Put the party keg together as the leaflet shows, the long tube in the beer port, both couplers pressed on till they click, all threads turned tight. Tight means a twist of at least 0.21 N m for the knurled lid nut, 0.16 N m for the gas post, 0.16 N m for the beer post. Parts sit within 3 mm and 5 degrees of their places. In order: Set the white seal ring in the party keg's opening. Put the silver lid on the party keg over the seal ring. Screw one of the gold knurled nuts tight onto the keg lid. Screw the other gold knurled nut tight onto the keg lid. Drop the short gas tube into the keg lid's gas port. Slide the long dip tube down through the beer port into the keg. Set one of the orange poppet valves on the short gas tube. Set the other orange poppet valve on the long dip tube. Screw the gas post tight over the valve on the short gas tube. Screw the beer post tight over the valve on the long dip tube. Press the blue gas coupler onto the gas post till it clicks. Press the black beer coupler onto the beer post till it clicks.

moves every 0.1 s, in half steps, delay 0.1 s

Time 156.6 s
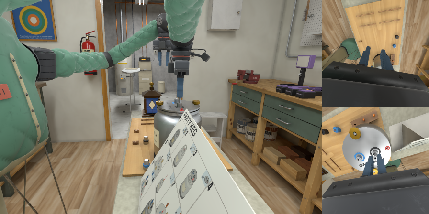C516 R518537412500600500498500400012e494460289 L504513502500600499596500472030e406506565

R497520497
R497512497
R497504497
hold
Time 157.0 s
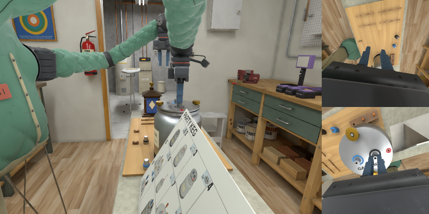C516 R518542412500600500498500400012e495463289 L504513502500600499596500472030e406506565

hold
R497498497500500500510
R497498497500500500508
hold
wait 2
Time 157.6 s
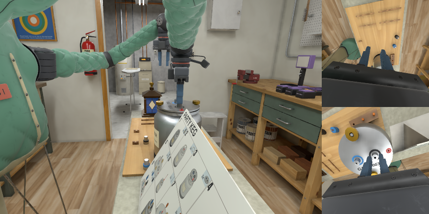C516 R518542412500600500498500400020e495463289 L504513502500600500596500472030e406506565

hold
hold
hold
hold
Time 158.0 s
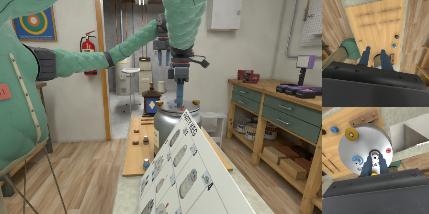C516 R518542412500600500498500400020e495463289 L504513502500600499596500472030e406506565

hold
R499484499
R500474497
R504472496500508500500
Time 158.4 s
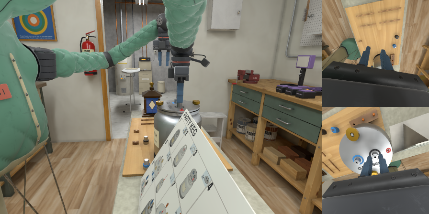C516 R518540412500600500498500400020e495462289 L504513502500600500596500472030e406506565

R514478495500518500500
R530486492500534497500e498490515
R544492490500554497500e498488518
R556496487499570499500e500492521
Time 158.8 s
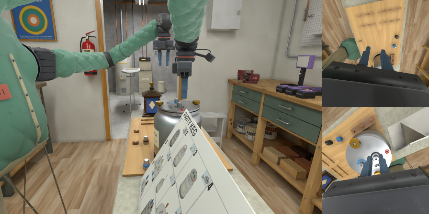C516 R523537411501600500478500403020e494459289 L504513502500600500596500472030e406507565

R566496484499580496500
R570498482499582496500
R567500482497584497500
R560508483497584497500e504496540
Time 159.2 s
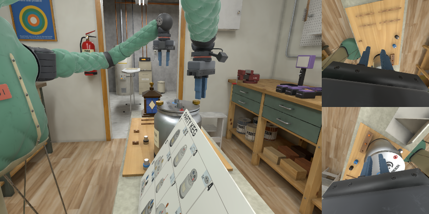C516 R538537407502600498426500433020e493456291 L504513502500600500596500472030e406507565

R552514486497582497500e505498541
R543522488497584497500e508506541
R532530490496582498503e511514542
R525538491496582498500e511516542
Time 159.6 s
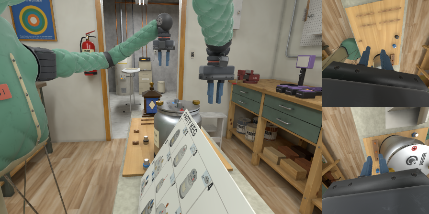C516 R549541405500600494400500491020e493454297 L504513502500600500596500472030e406506565

R516542494497582500500e511516542
R509548495497584500500
R502554496497584500500
R496562498497584500500
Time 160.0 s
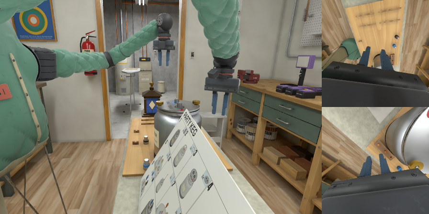C516 R553552404495600493415500553023e494455303 L504513502500600500596500472030e406506565

R492566500499584501500e514530536
R490570501499586501500e512530535
R490568501499582501500e513530532
R487566501500578503500e513532529
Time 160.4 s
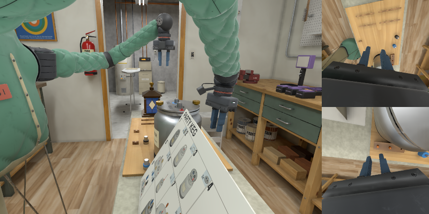C516 R552568404490599496464500593023e495458308 L504513502500600500596500472030e406506565

R487562501500574503500e516546515
R492550500500562503500e520558501
R494542500501550501500e517548504
R496536501500532500500
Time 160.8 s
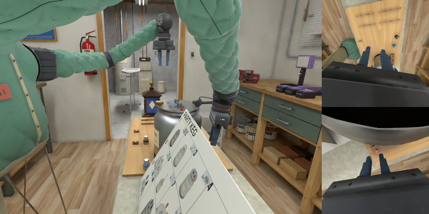C516 R550581405487599502516500599023e498464308 L504513502500600500596500472030e406507565

R496530498500516500500
R497524500
R499516499500502500500
R497508497
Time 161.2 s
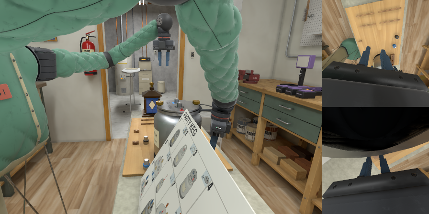C516 R550588405487599504527500596023e499468309 L504513502500600499596500472030e406506565

hold
hold
hold
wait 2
R500496500
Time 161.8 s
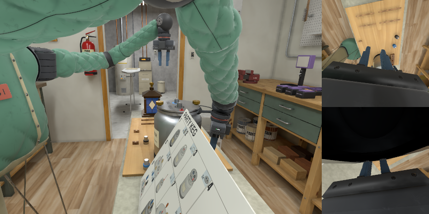C516 R549589405487599503528500596023e499468309 L504513502500600500596500472030e406506565

hold
hold
hold
R500506500
R500516503
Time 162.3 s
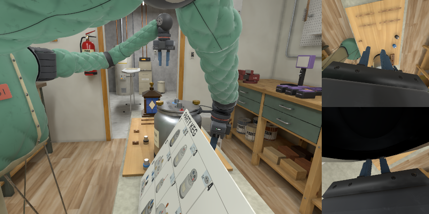C516 R550589405487599503528500596023e499469310 L504513502500600500596500472030e406506565

R497528503e512548508
R496532501e516564497
R496524498e513554499
R496512498
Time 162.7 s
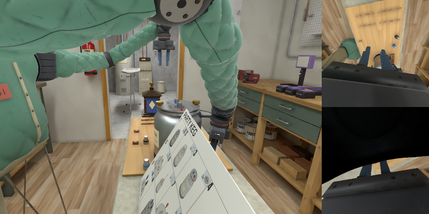C516 R550595406487599503528500596023e501475309 L504513502500600499596500472030e406507565

R497502500
R496500498
hold
hold
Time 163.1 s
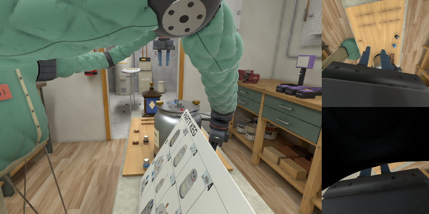C516 R549597406487599503528500596023e502477309 L504513502500600499596500472030e406507565

hold
R496496498
R494496497
hold
hold
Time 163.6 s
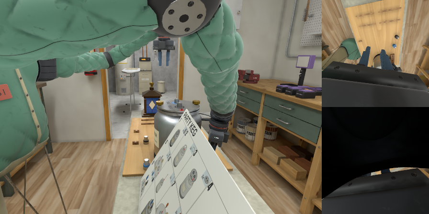C516 R549597406487599503528500596023e502477309 L504513502500600500596500472030e406507565

hold
R497498500500500500477
hold
R497496497
hold
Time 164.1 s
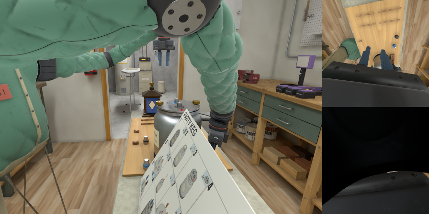C516 R549597406487599503528500596011e502477309 L504513502500600500596500472030e406507565

hold
hold
R499486499
R499468499
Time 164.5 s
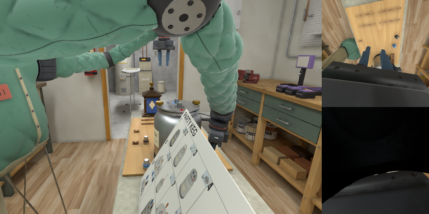C516 R549597406487599503528500596010e502477308 L504513502500600500596500472030e406507565

R499442499
R496420498
R497398497
R499384499
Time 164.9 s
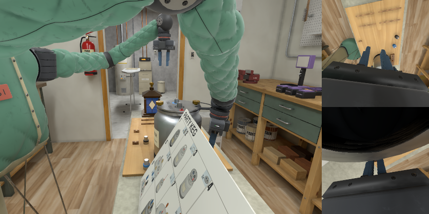C516 R549584406487599503528500596010e500471306 L504513502500600499596500472030e406507565

R499378499e484452501
R497380497e483452502
R497374500
R491382502
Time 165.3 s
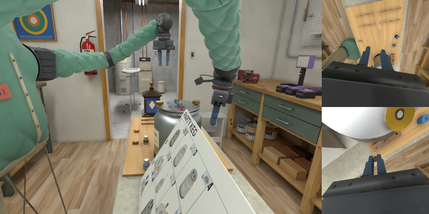C516 R549557406487599503528500596010e495456303 L504513502500600499596500472030e406506565

R477390510
R461402519
R442426534
R424450544e487472536
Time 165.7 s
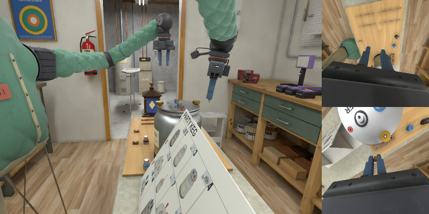C516 R543535410487599503528500596010e489445301 L504513502500600500596500472030e406506565

R412474552e489476542
R410488552e494484544
R420496545e496494541
R434498538501500501500e499500538
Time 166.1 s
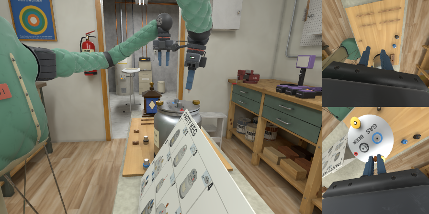C516 R524530422487599503528501596010e485436307 L504513502500600499596500472030e406506565

R453506523e504506531
R471514513
R484518506
R494516500
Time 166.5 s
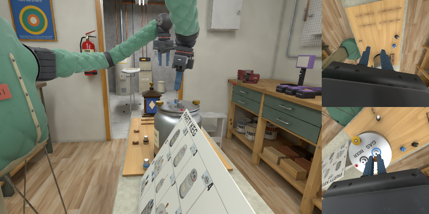C516 R516533427487599503528500596010e483434311 L504513502500600500596500472030e406506565

R497508497
hold
hold
hold
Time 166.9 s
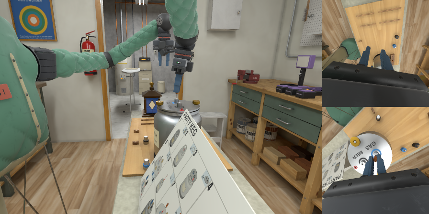C516 R516535427487599503528500596010e484435312 L504513502500600500596500472030e406506565

R499498499
R499498499
hold
hold
R499502499
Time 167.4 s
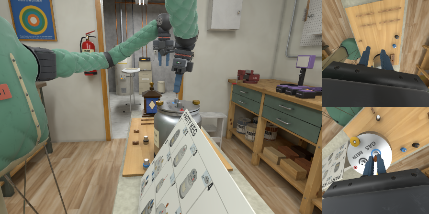C516 R516535427487599503528500596010e484435312 L504513502500600499596500472030e406506565

R500506497
R500508497
R499508499
R497510500
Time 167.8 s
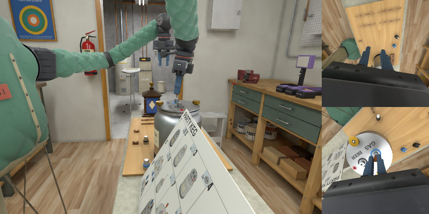C516 R516537427486599503528500596010e485436312 L504513502500600500596500472030e406506565

R497512497
R497512497
R497510497
R497506497
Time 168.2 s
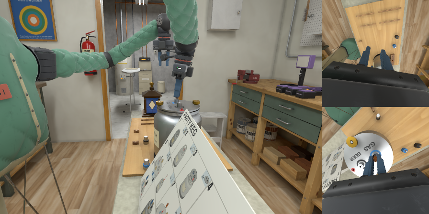C516 R516540427486599503528500596010e485438313 L504513502500600500596500472030e406506565

hold
hold
R499498499500500500510
hold
hold
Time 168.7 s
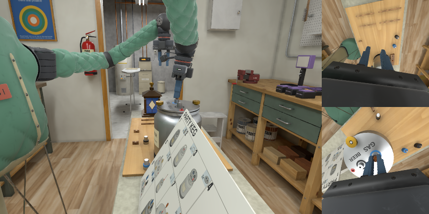C516 R516540427487599503528500596010e486438313 L504513502500600500596500472030e406506565

hold
hold
hold
R497486497
R497474497
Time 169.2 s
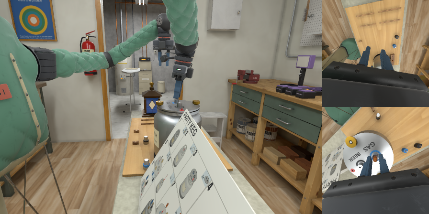C516 R516540427486599503528501596020e486438313 L504513502500600500596500472030e406506565

R503462497
R512458495
R532470493500496503500
R553488487501494504500
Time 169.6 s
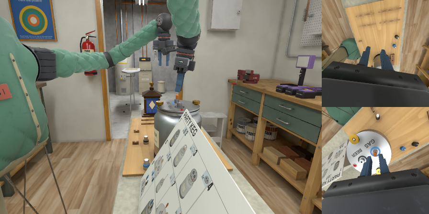C516 R518533427486599503527500596020e484436312 L504513502500600500596500472030e406506565

R580498484503494506500
R594502482501492507500
R592514482501490507500
R580528484503490506500
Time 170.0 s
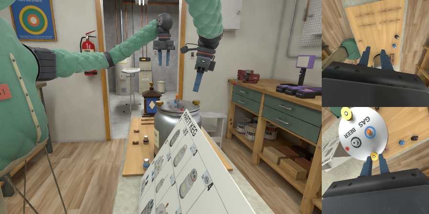C516 R537533423481598503522501598020e490445311 L504513502500600500596500472030e406507565

R563554486503490506500e534576534
R544578490502490509500e533584537
R523594493501490507500
R509608495501490507503
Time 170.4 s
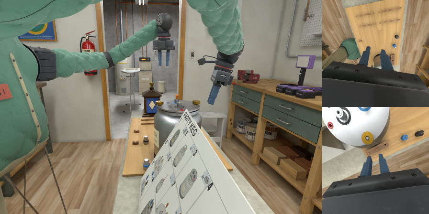C516 R550547421474597503514500599020e496459315 L504513502500600500596500472030e406506565

R499612496501490507500
R497606497501492507500
R494598497500492506500
R494588497501492504500e514576533
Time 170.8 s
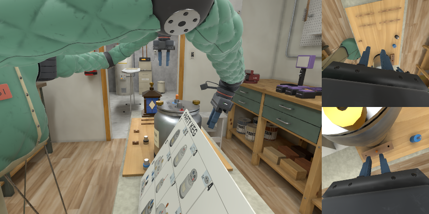C516 R550572420468595502507501600023e501476318 L504513502500600500596500472030e406506565

R496568498501494504500e508564530
R496556498500496503500e507556532
R497534497501498501500
R497520497
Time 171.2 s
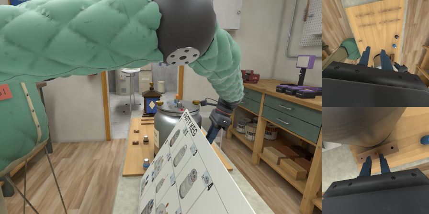C516 R550587421465594500502500600023e503487321 L504513502500600500596500472030e406506565

hold
R499498499
hold
hold
R496506498
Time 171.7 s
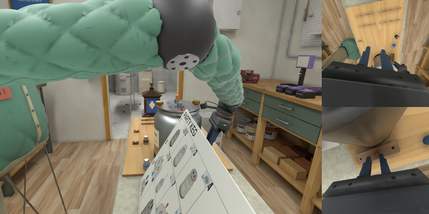C516 R550589420465594501502500600023e504489321 L504513502500600500596500472030e406506565

R493514501
R490524501
R487528501
R487522498
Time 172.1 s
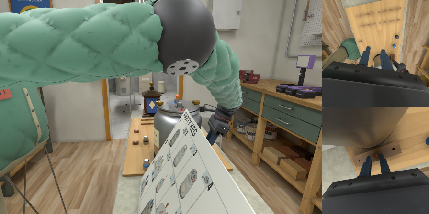C516 R549594421465594501502500600023e504491322 L504513502500600500596500472030e406506565

R492510497
hold
R496500498
hold
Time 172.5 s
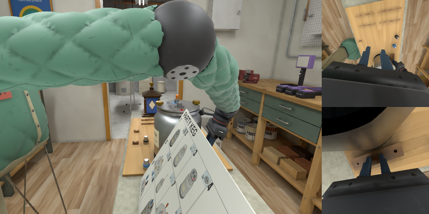C516 R547597421465594501502500600023e504493321 L504513502500600500596500472030e406506565

hold
hold
R499496499500498500477
hold
R499496499500500500500
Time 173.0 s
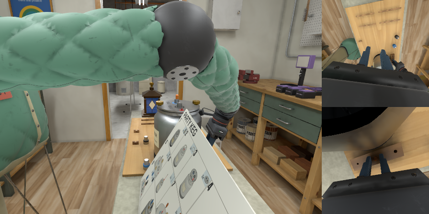C516 R547597421465594501502500600023e504493322 L504513502500600500596500472030e406506565

hold
hold
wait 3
R497486497
R497472497
